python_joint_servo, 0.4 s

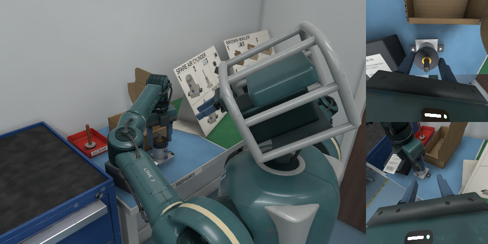R joints 79 79 -48 133 -87 65 21, 416 -213 1027, 63 47 -61, 60 -80 -1, 49. L joints 102 -10 -85 52 -83 99 -135, 499 -96 932, 0 0 -100, -30 -95 0, 60. Torso joints 253. Base. Camera -176 521 1493, 60 -65 -47, -73 -68 1
right.servo_j([1.379, 1.384, -0.835, 2.322, -1.512, 1.129, 0.372])
right.gripper.move(0.049)
left.servo_j([1.772, -0.172, -1.488, 0.899, -1.443, 1.735, -2.353])
left.gripper.move(0.060)
torso.move(0.253)
base.move(0.000, 0.000, 0.000)

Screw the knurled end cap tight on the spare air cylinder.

left.servo_j([1.772, -0.175, -1.488, 0.897, -1.445, 1.737, -2.395])
left.gripper.move(0.048)
